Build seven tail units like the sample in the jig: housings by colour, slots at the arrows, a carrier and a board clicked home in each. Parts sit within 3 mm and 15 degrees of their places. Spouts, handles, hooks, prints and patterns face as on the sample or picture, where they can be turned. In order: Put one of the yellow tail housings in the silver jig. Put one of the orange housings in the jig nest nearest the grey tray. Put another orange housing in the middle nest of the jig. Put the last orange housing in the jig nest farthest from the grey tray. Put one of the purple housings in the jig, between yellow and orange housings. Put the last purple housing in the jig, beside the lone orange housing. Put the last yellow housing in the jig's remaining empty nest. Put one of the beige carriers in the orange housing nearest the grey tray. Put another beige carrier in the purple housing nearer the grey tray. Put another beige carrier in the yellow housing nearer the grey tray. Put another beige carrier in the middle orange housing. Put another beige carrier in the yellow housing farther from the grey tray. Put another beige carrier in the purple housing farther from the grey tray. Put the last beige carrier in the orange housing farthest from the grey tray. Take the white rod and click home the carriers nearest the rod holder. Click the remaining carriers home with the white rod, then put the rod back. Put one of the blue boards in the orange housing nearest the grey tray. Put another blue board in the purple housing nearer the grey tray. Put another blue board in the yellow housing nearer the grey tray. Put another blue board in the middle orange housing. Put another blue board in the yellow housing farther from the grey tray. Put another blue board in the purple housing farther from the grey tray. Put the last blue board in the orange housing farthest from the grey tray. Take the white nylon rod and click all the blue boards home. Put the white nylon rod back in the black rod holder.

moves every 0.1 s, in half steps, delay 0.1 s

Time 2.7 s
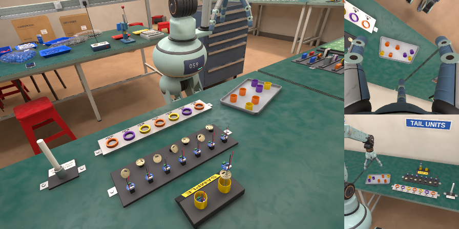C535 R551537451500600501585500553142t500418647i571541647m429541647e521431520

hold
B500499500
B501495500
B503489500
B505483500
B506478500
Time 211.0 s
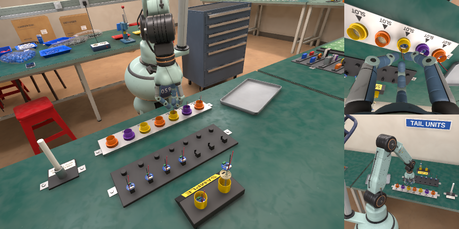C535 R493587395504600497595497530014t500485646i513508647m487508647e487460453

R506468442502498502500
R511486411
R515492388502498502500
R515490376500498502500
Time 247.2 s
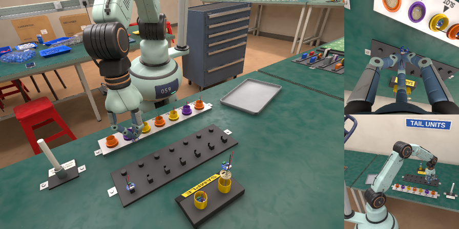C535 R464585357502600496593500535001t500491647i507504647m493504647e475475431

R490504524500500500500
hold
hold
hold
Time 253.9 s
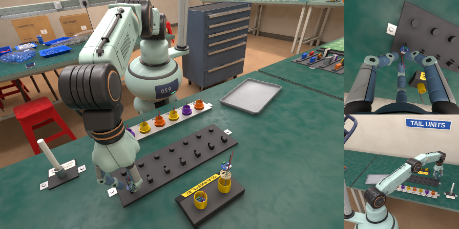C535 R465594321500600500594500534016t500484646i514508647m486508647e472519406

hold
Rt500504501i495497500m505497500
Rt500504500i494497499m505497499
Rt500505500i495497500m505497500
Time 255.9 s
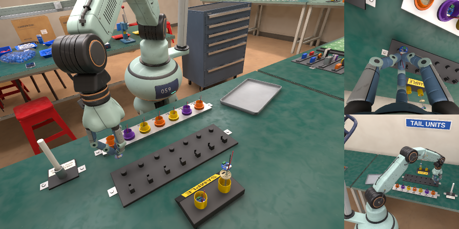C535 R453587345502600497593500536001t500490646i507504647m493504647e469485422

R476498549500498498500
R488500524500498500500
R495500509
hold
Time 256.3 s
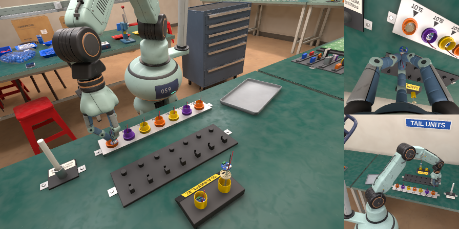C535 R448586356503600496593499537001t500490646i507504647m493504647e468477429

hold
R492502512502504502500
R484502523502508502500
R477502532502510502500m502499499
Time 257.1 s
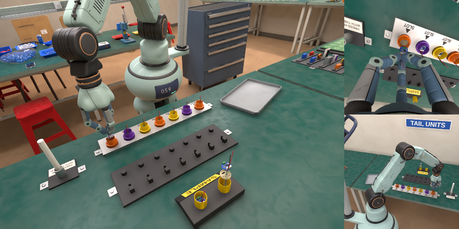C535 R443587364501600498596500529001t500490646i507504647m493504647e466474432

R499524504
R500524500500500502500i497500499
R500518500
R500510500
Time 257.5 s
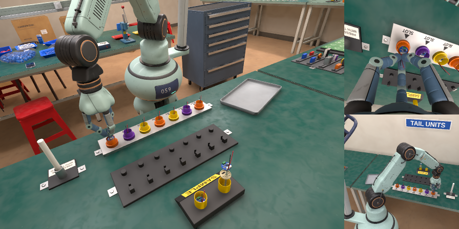C535 R442592366501600498596500529001t500490646i507504647m493504647e466475431

Ri498499499
hold
hold
R500502500
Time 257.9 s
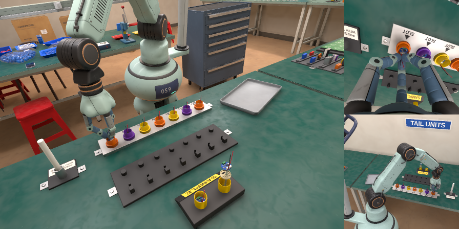C535 R442593366501600498596500529001t500491646i507504647m493504647e466476430

hold
R500504500
R500504500
R500506500
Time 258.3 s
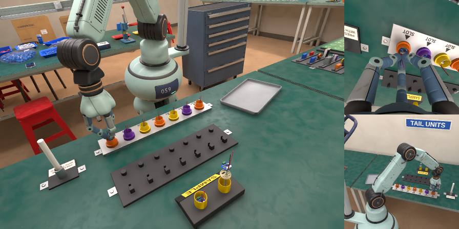C535 R442593366501600498596500529001t500491646i507504647m493504647e465476430

R500506500
hold
hold
R500500500
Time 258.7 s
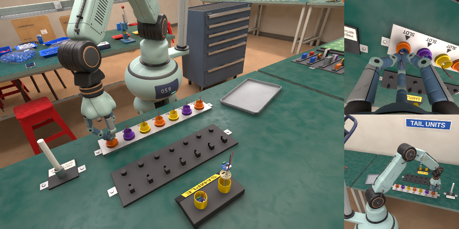C535 R442594366501600498596500529001t500491646i507504647m493504647e465477430

hold
Rm501499499
Rt500501500i499500500m501500500
Rt500499500i501501500m499501500
Rt500496500i503502500m497502500
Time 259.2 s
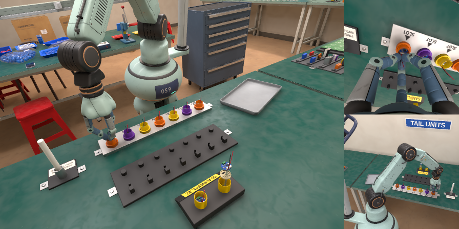C535 R442594366501600498596500529002t500491647i507504647m492504647e465477430

Rt500494500i505503500m495503500
Rt500496500i506503500
Rt500498500i504502500
hold
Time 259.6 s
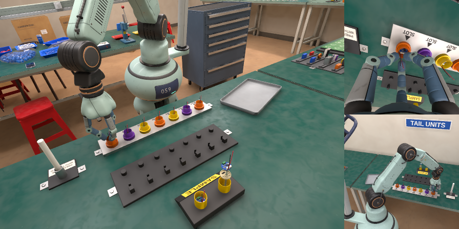C535 R442594366501600498596500529012t500485647i512507647m488507647e465477430

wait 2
R500498500
R500484500
R500464500t500494500i505503500m495503500
R498446498500504500500t500493500i506504500m494504500
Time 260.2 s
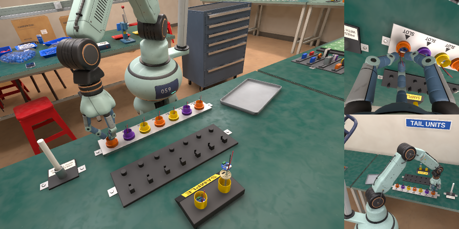C535 R442592366501600498596500529014t500485646i513507647m487508647e466476430

R495436495500514500500m494503500
R481442483502534498500
R466450467502556498500
R449456452502574498500
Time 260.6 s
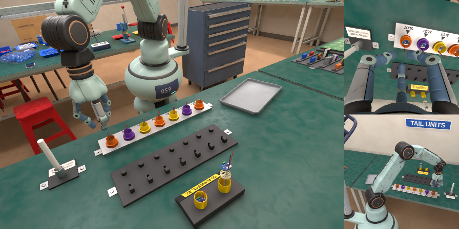C535 R439579363501600498599499511027t500479646i519511647m481511647e466472434

R435452442502588500500
R428456436502592500500
R423462432502594500500
R430472437500592500500
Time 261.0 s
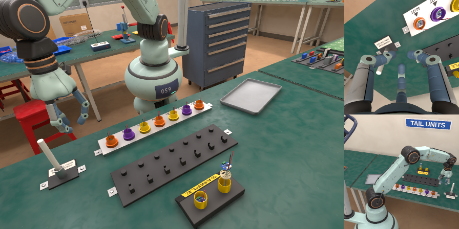C535 R424569350500600500586499448028t500478647i519511647m481511647e458480428

R440482448500586500500
R454494459500576500500
R467502471500562500500
R483504485498534500500
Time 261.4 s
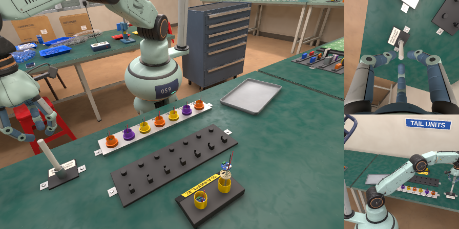C535 R412566339500600501536501407028t500478646i519511647m481511647e447499418

R497502494498510500500
hold
R500500500500500500500
R500500500
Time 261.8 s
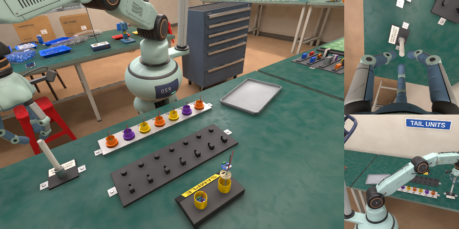C535 R411566339500600500531500405028t500478646i519511647m481511647e447499418

R500502500
R502514500
R502532502
R502552500
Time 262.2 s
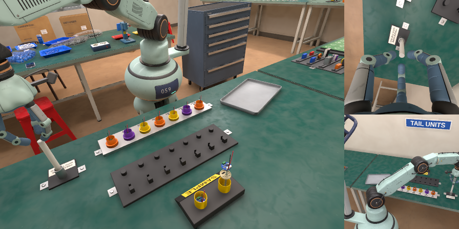C535 R411569339500600500531500405028t500478646i519511647m481511647e447500418

R500566500
R500576500
R500578500
R500568500
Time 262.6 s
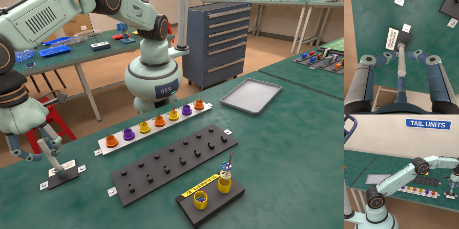C535 R412584339500600500531500405028t500478647i519511647m481511647e447502416

R500556500
R500538500
R500522500
hold
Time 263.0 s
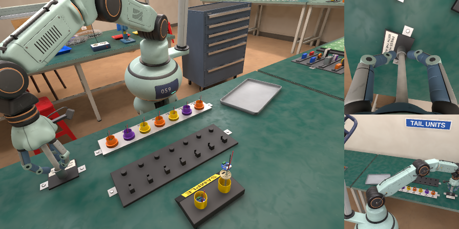C535 R412594339500600500531500405028t500478646i519511647m481511647e446507415

R500502500
Rt500505500i495497500m505497500
hold
Rt500505500i495497500m505497500
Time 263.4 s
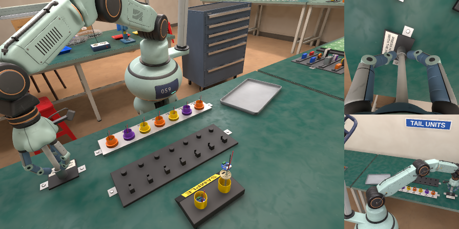C535 R412595339500600500531500405023t500481647i517510647m482510647e446507414

Rt500505500i495497499m505497499
Rt500505500i495497499m505497499
Rt500505500i495497500m505497500
Rt500503500i500499500m504498500
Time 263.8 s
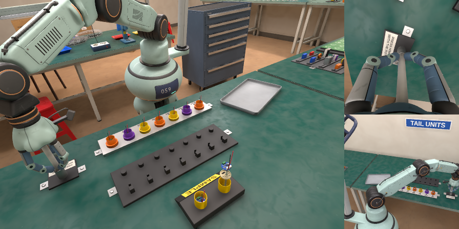C535 R412595339500600500531500405011t500487647i512507647m488507647e446507414

Rt500502498i497498498m503498498
Rt500504497i494496496m505497496
Rt500503498i495497497m503498497
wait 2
R500486500
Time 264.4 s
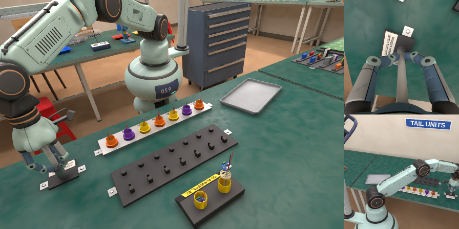C535 R412595339500600500531500405010t500487646i511507646m489506646e446507414

R500468500
R500448500
R503440504
R520456519
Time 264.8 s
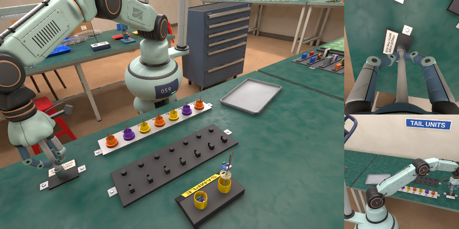C535 R412589339500600500531500405010t500487646i511507646m489506646e447504415

R539480538
R558492555m504498498
R570498565i495497498m505498498
R571498567t500504498i495497497
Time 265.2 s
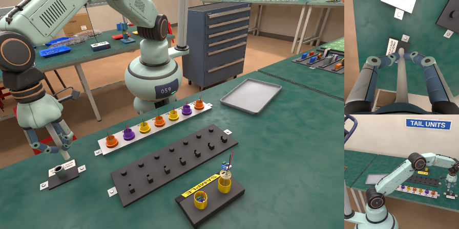C535 R421582348500600499531500405010t500487646i511507646m489506646e456486424

R563498560
R549500546
R532504533
R517504517
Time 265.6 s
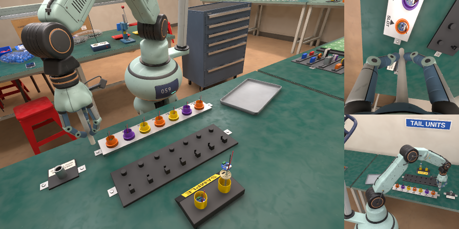C535 R433582359500600499531499405010t500487646i511507646m489506646e462478429

hold
hold
hold
R510500510
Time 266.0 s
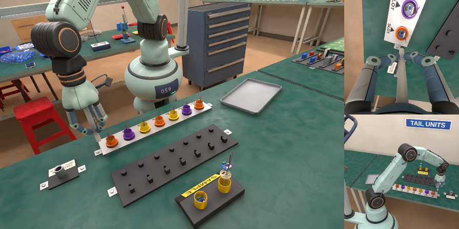C535 R435583361500600500531500405010t500487646i511507646m489506646e463476431

R520500521
R525504528
R525508528
R518514519
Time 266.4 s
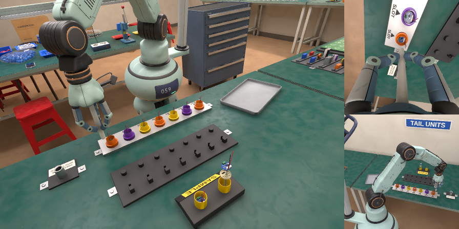C535 R438583365500600500531500405010t500487646i511507646m489506646e465473433

R510516510
R505520503
R502522502
R500520500
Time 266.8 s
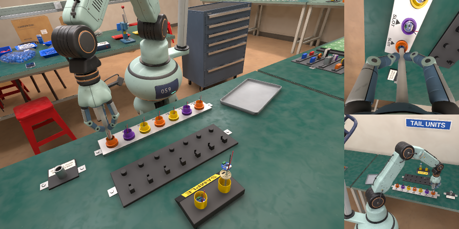C535 R441587368500600500531500405010t500487646i511507646m489506646e466473433

R498516500
R500518500
R500520500m505497497
R500528500
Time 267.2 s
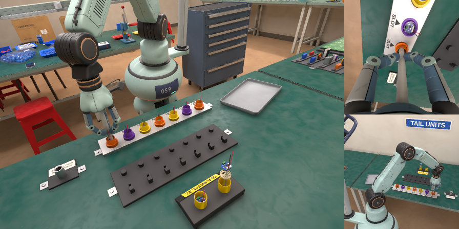C535 R441590368500600500531500405009t500487646i511507646m489506646e466474432

R500534500
R500534502
R500534502
hold
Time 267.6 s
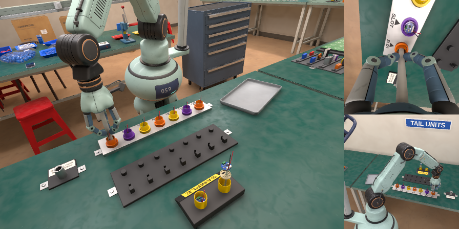C535 R441591368500600499531499405009t500487646i511506646m489506645e466475431

hold
R500512502
R500490502
R500478500
R502468502i496497498m504498498
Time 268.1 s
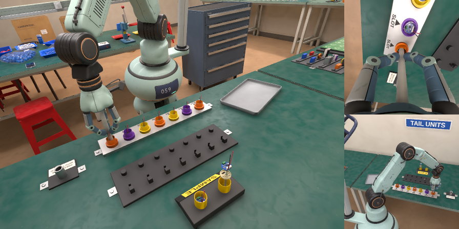C535 R441589368500600500531500405010t500487646i511507646m489506646e466474432

R509472506
R520480513
R543492523
R558498532
